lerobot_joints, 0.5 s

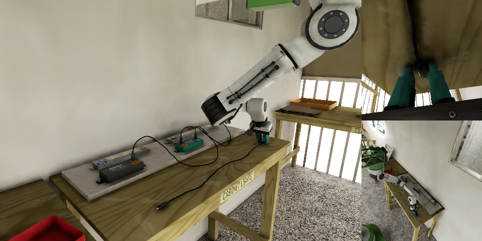R joints -18 50 103 100 -52 -56 8, 578 -386 18, -3 -50 -87, 100 -7 0, 24. Torso joints 556. Base. Camera 245 740 416, 59 -77 -26, -79 -61 0
{"j1.pos": -18.4, "j2.pos": 50.3, "j3.pos": 103.2, "j4.pos": 99.8, "j5.pos": -52.4, "j6.pos": -56.4, "j7.pos": 7.6, "grip.pos": 26, "t1.pos": 556.5, "forward.pos": 0.0, "left.pos": 0.0, "turn_left.pos": 0.0}

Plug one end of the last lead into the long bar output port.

{"j1.pos": -18.4, "j2.pos": 50.3, "j3.pos": 103.2, "j4.pos": 99.7, "j5.pos": -52.3, "j6.pos": -56.4, "j7.pos": 7.7, "grip.pos": 2, "t1.pos": 556.5, "forward.pos": 0.1, "left.pos": -0.1, "turn_left.pos": 0.0}
